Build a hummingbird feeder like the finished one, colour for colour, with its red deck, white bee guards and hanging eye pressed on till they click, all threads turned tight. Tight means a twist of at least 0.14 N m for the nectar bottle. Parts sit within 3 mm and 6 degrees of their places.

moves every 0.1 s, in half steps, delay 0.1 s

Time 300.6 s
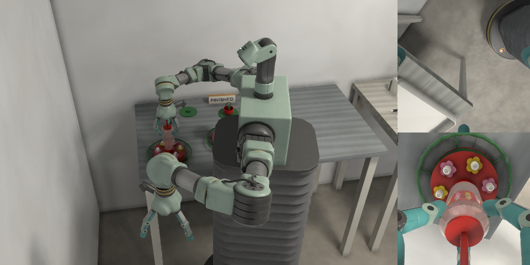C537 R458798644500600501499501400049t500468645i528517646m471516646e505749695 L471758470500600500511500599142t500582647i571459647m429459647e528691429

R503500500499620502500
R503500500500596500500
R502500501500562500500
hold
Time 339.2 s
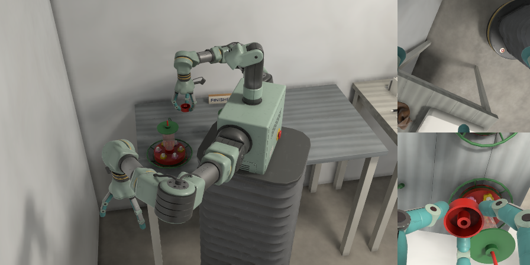C537 R476780664500600500483500401042t500471646i525514646m474514646e536731700 L438758486500600500536500593142t500582647i571459647m429459647e482691432

R418478403
R434482421
R454486442
R474490465
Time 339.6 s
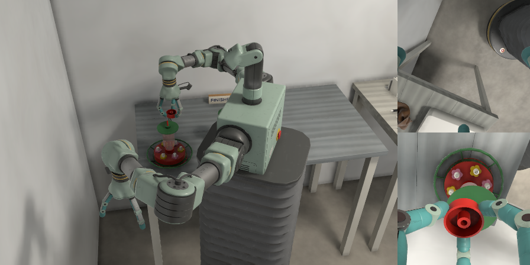C537 R462776648500600500483500401042t500471646i525514646m474514646e515731692 L438758486500600500536500593142t500582647i571459647m429459647e483691432

hold
R498496496
R502498501
hold
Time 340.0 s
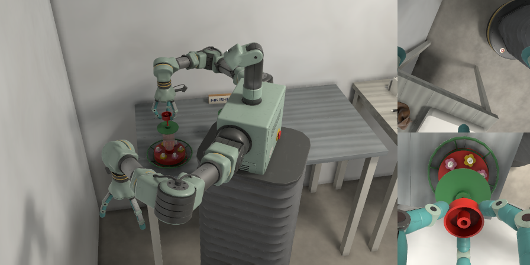C537 R458775643500600500483500401042t500471646i525514646m474514646e510731689 L438758486500600500536500593142t500582647i571459647m429459647e483691432

hold
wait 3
R505498504i491494497
hold
hold
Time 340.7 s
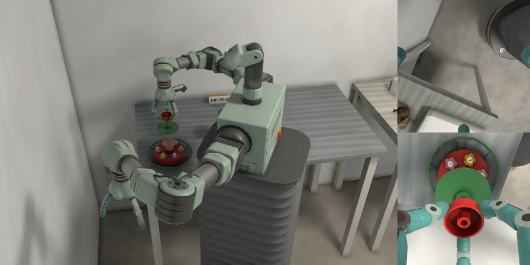C537 R458776643500600500483500401042t500471646i525514646m474514646e510731689 L438758486500600500536500593142t500582647i571459647m429459647e483691432

hold
R504508501
R504518501
R504524501
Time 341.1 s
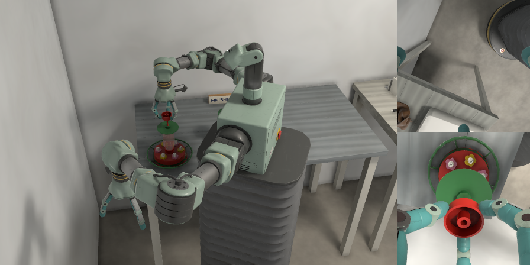C537 R458776644500600500483500401042t500471646i526514646m475514646e510731689 L438758486500600500536500593142t500582647i571459647m429459647e483691432

R504522501
R503516502
R503514500
hold
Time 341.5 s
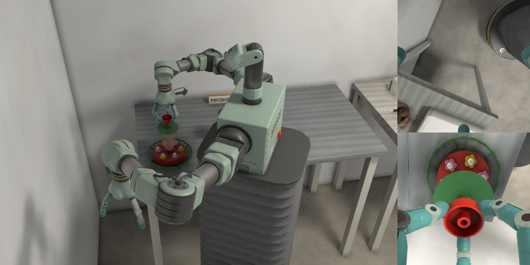C537 R458780644500600500483500401042t500471646i526514646m475514646e511733689 L438758486500600500536500593142t500582647i571459647m429459647e483691432

R503504500
hold
hold
R503512502
R503524502
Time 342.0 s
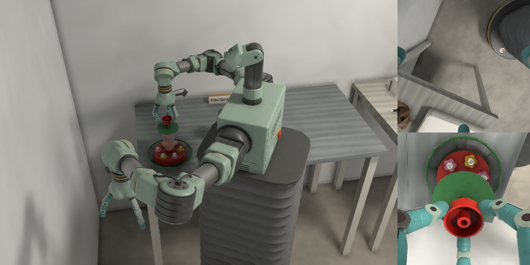C537 R458781644500600500483500401042t500471646i526514646m475514646e511734689 L438758486500600500536500593142t500582647i571459647m429459647e483691432

R504532501
R503528500
hold
R502506501
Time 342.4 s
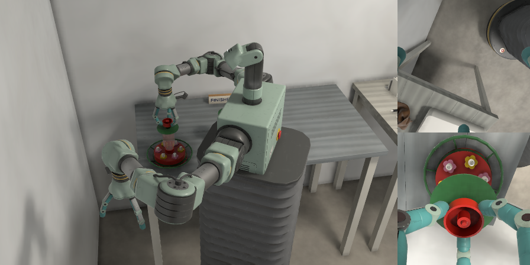C537 R458785644500600500483500401042t500471646i526514646m475514646e512737689 L438758486500600500536500593142t500582647i571459647m429459647e483691432

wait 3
R504498501t500504499i495497499m504497499
Rt500499500i499500500m501500500
Rt500498500i501501500m499501500
Rt500497500i502501500m498501500
Rt500497500i503502500m497502500
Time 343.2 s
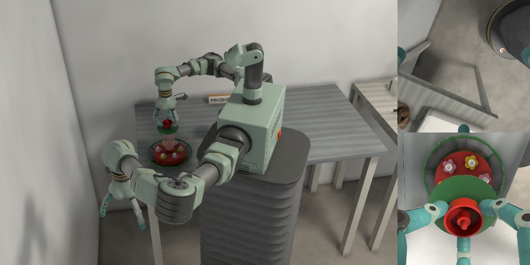C537 R458787644500600500483500401044t500470646i526514647m474515646e512738689 L438758486500600500536500593142t500582647i571459647m429459647e483691432

Rt500494500i506503500m494503500
Ri505503500m495503500
Rt500496500
Rt500498500i501502500
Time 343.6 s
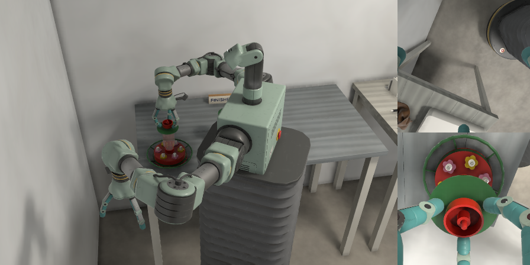C537 R458787644500600500483500401057t500464646i532518647m468518646e512738689 L438758486500600500536500593142t500582647i571459647m429459647e483691432

hold
R502492501i500501500
R502482501
R502468507
R502456517500496500500
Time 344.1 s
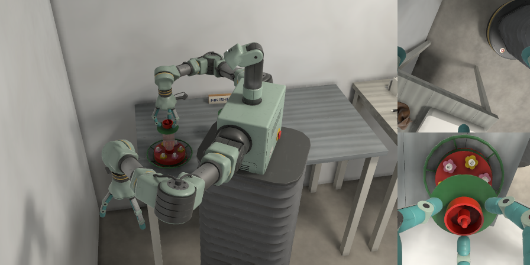C537 R458786644500600500483500401059t500462646i532519647m467519646e512737689 L438758486500600500536500593142t500582647i571459647m429459647e483691432

R502458540500494500500
R500474566500490500500
R499502590500488500500
R498532607500486500500
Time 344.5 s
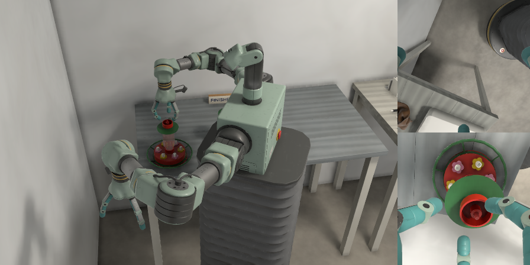C537 R458780648500600500486500401059t500462646i532519647m467519646e514732691 L438758486500600500536500593142t500582647i571459647m429459647e483691432

R497556614500484500500
R498572617500484500500
R496580616502484501500
R497582614502486501500
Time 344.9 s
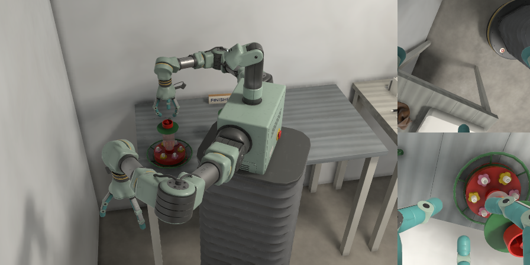C537 R457789668500600499495499400059t500462646i532519647m467519646e521734695 L438758486500600500536500593142t500582647i571459647m429459647e483691432

R497582612502486501500
R499582613502486501500
R497582612500484503500
R496582613502484501500
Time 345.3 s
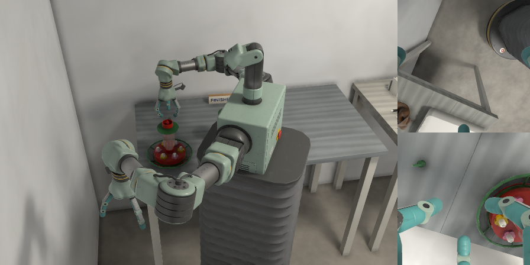C537 R456801685500600499503499400059t500462646i532519647m467519646e526738696 L438758486500600500536500593142t500582647i571459647m429459647e483691432

R498578607502484501500
R497572599502486501500
R499560580502490501500
R499542557502492501500
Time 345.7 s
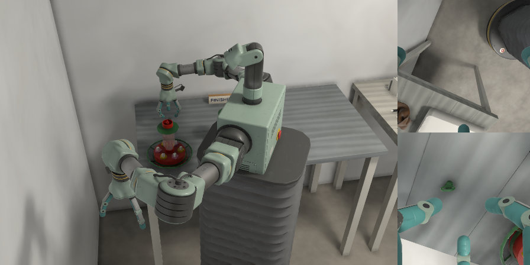C537 R455816704500600499512499401059t500462646i532519647m467519646e524743694 L438758486500600500536500593142t500582647i571459647m429459647e483691432

R501524534
R502510517
hold
hold
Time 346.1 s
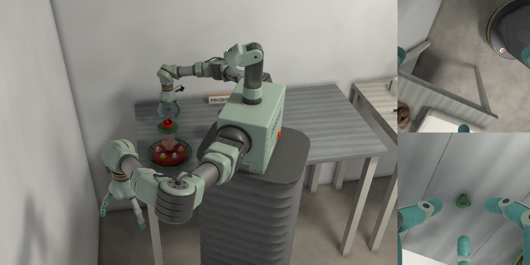C537 R455820710500600500515500401059t500462646i532519647m467519646e522746692 L438758486500600500536500593142t500582647i571459647m429459647e483691432

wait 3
R501496498
hold
hold
R501522498500502500500
R502546497500504500500
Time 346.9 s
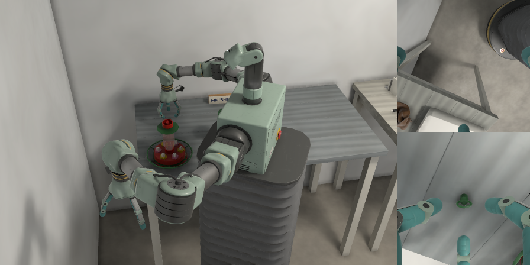C537 R455820710500600500515500401059t500462646i532519647m467519646e521746692 L438758486500600500536500593142t500582647i571459647m429459647e483691432

R504564498
R504564498
R503548500
R503530500
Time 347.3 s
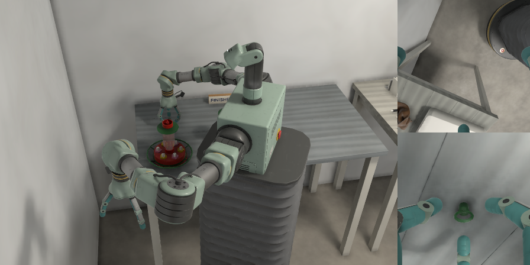C537 R455830710500600500513500401059t500462646i532519647m467519646e520750690 L438758486500600500536500593142t500582647i571459647m429459647e483691432

R501512498
hold
hold
hold
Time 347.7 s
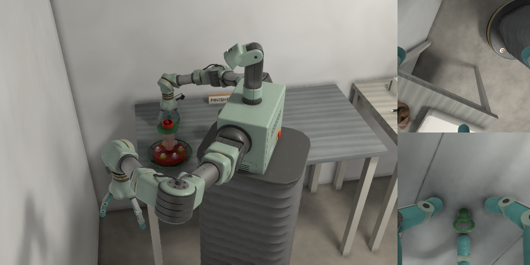C537 R455833710500600500513500401059t500462646i532519647m467519646e519753688 L438758486500600500536500593142t500582647i571459647m429459647e483691432

Rt500504500i496498500m503498500
Ri495497500m504498500
Rt500504500m504498500
Rt500504500i496497500m504498500
Rt500504500i496497500m504498500
Rt500504500i495497500m504498500
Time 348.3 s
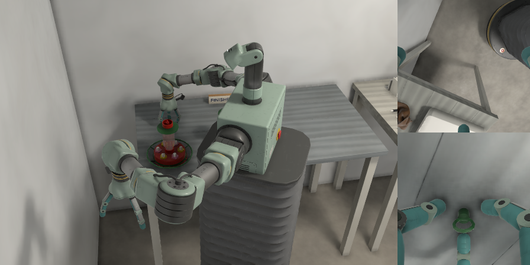C537 R455833710500600500513500401049t500467646i528516647m471517646e519753688 L438758486500600500536500593142t500582647i571459647m429459647e483691432

Rt500504500i495497500m504498500
Rt500504500i495497500m504498500
Rt500504500i495497500m504498500
Rt500504500i495497500m504498500
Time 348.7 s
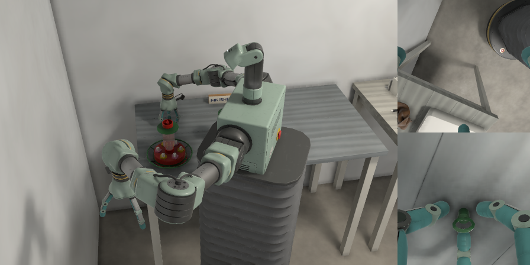C537 R455833710500600500513500401038t500472646i522513647m476514646e519753688 L438758486500600500536500593142t500582647i571459647m429459647e483691432

Rt500504500i495497500m504497500
Rt500504500i495497500m504497500
Rt500504500i495497500m504497500
Rt500504500i495497500m504498500
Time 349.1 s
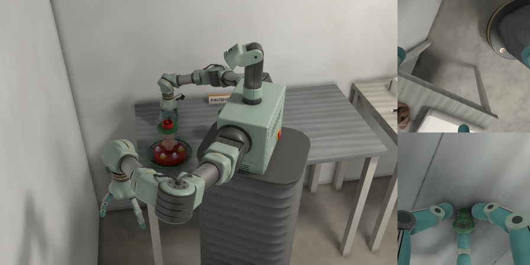C537 R455833710500600500513500401027t500477646i517509647m480511646e519753688 L438758486500600500536500593142t500582647i571459647m429459647e483691432

Rt500504500i495497499m504498500
Rt500504500i495497499m504498500
Rt500504500i496498500m504498500
Rt500504500m504498500
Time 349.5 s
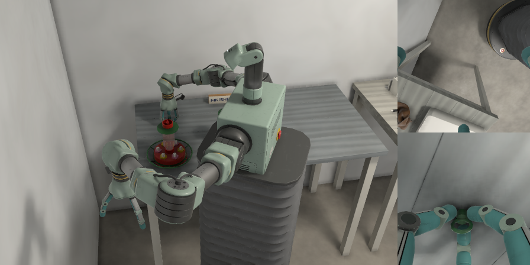C537 R455833710500600500513500401016t500482646i511506646m485509647e519753688 L438758486500600500536500593142t500582647i571459647m429459647e483691432

Rt500504500m504497500
Rt500501500m501499500
Rt500503498i495497497m504497497
Rt500506497i490494494m509495495
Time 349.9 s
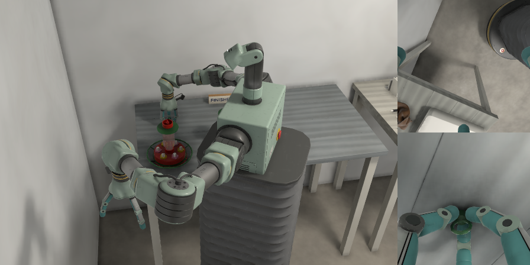C537 R455833710500600500513500401012t500484647i510506647m487508647e519753688 L438758486500600500536500593142t500582647i571459647m429459647e483691432

R503496500t500507496i490494493m510494494
R503486500i491495495m509495495
R502472497500498500500i492495496
R503448487500492500500t500507497i493495496
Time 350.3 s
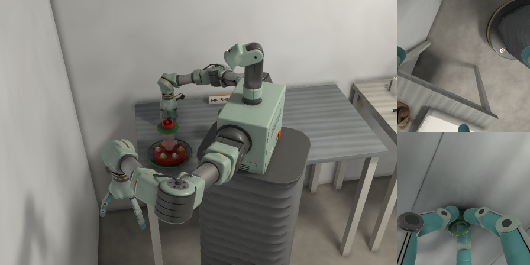C537 R455832710500600500513500401009t500485646i507504646m488507646e519753688 L438758486500600500536500593142t500582647i571459647m429459647e483691432

R504428472499484502500m508495496
R504408450499474502500
R507400429500466500500
R507398409500460500500
